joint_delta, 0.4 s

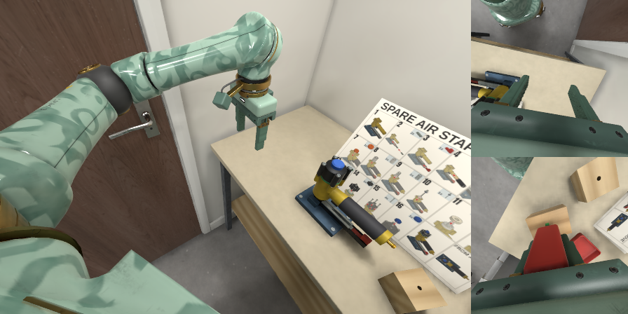R joints 100 91 -104 133 -128 99 -100, 313 -383 157, 0 0 -100, 93 38 0, 42. L joints 86 40 -70 101 134 -132 79, 480 193 244, 0 0 -100, 50 87 0, 73. Torso joints 354. Base. Camera 130 39 571, 60 33 -73, 49 -87 0

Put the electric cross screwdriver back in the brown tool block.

R500499500499500499500523 B500500500
